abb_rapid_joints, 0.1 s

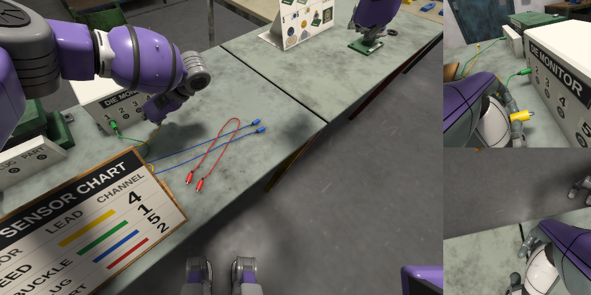R joints 140 48 -105 92 -99 93 50, 598 -316 320, 80 -31 -51, -57 -13 -81, 16, tips 17 25 106, 17 68 108, 6 43 74, -10 40 66. L joints 114 19 -120 80 -100 102 18, 528 209 58, 32 26 -91, 61 -79 -1, 2, tips 17 -34 106, 19 -57 108, 6 -45 62, -10 -43 55. Torso joints 440. Base. Head 0 59. Camera 150 0 488, 51 0 -86, 0 -100 0
T_ROB_R: MoveAbsJ [140.0,47.5,-104.8,92.2,-99.3,93.0,49.7], vmax, fine, tool0;
T_ROB_R: g_MoveTo 15.6;
T_ROB_R: Set_thumb [17.1,25.3,106.3];
T_ROB_R: Set_index [17.4,68.3,107.6];
T_ROB_R: Set_middle [6.4,43.5,73.7];
T_ROB_R: Set_ring [-10.1,40.5,65.5];
T_ROB_L: MoveAbsJ [114.4,19.0,-119.6,79.6,-99.6,101.9,18.0], vmax, fine, tool0;
T_ROB_L: g_MoveTo 2.1;
T_ROB_L: Set_thumb [17.1,-33.7,106.3];
T_ROB_L: Set_index [19.2,-56.8,108.0];
T_ROB_L: Set_middle [6.3,-44.7,62.1];
T_ROB_L: Set_ring [-9.9,-42.8,55.4];
Set_torso [440.2];
Set_base [0.0,0.0,0.0];
Set_head [0.1,59.1];

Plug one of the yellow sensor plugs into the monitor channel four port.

T_ROB_R: MoveAbsJ [140.0,47.6,-104.8,92.3,-99.3,93.0,49.7], vmax, fine, tool0;
T_ROB_R: g_MoveTo 15.8;
T_ROB_R: Set_thumb [17.0,25.1,106.3];
T_ROB_R: Set_index [17.4,68.4,107.5];
T_ROB_R: Set_middle [6.4,43.5,73.8];
T_ROB_R: Set_ring [-10.1,40.7,65.7];
T_ROB_L: MoveAbsJ [112.9,18.0,-120.2,74.4,-101.0,99.9,14.6], vmax, fine, tool0;
T_ROB_L: g_MoveTo 0.0;
T_ROB_L: Set_thumb [19.5,-52.6,95.3];
T_ROB_L: Set_index [22.9,-37.9,95.0];
T_ROB_L: Set_middle [6.3,-44.5,62.7];
T_ROB_L: Set_ring [-9.9,-42.9,55.3];
Set_base [0.0,0.2,0.0];
